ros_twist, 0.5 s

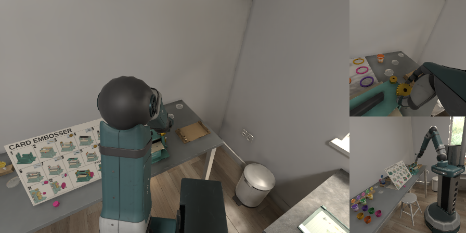R 75 -530 1024, 35 -20 -91, -50 -86 -1, 21, tips 16 21 124, 16 70 125, 6 45 63. Base. Head -84 40. Camera -52 87 1643, 7 -77 -64, -100 -10 0

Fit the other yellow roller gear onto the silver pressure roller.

twist: {linear: {x: 0.000, y: 0.000, z: 0.000}, angular: {x: 0.00, y: 0.00, z: 0.00}}
gripper: {position: 0.029}
thumb: {thumb_x: -0.003, thumb_y: -0.043, thumb_z: 0.006}
index: {index_x: -0.004, index_y: 0.041, index_z: 0.006}
middle: {middle_x: 0.000, middle_y: 0.000, middle_z: 0.000}
cmd_vel: {linear: {x: 0.000, y: 0.000}, angular: {z: 0.000}}
head: {pan: 0.00, tilt: 0.00}
